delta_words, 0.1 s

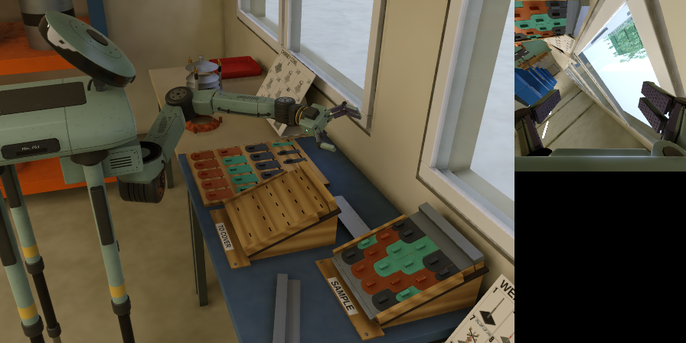R 257 624 1299, 70 -4 -72, 58 -56 59, 120. Base. Camera 942, 0 50 86, 100 0 0

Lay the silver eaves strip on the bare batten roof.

R left 15 down 27 near 53 tipaway 7 cw 14 tipleft 6 open 1 B500500500
